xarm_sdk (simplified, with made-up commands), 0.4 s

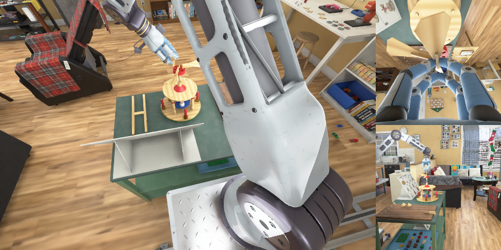R 840 105 337, 7 -58 -81, 100 5 6, 0, tips 18 -9 145, 18 7 145, -18 5 146, -18 -5 146. Base. Camera 230 174 703, 55 -13 -82, -22 -98 0
arm.set_servo_cartesian([839.6, 104.7, 336.5, 176.1, 35.8, 90.6])
arm.set_gripper_position(0)
arm.move_thumb(18.4, -8.8, 145.5)
arm.move_index(18.4, 6.7, 145.3)
arm.move_middle(-18.4, 4.9, 146.3)
arm.move_ring(-18.4, -5.5, 146.4)
base.move(0.0, 0.0, 0.0)

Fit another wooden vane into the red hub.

arm.set_servo_cartesian([836.8, 106.5, 329.3, 176.7, 36.1, 91.5])
arm.set_gripper_position(2)
arm.move_thumb(18.4, 3.0, 139.7)
arm.move_index(18.4, -10.2, 136.7)
arm.move_middle(-18.4, -15.6, 135.5)
arm.move_ring(-18.4, 15.1, 135.7)
base.move(-0.1, -0.1, 0.0)
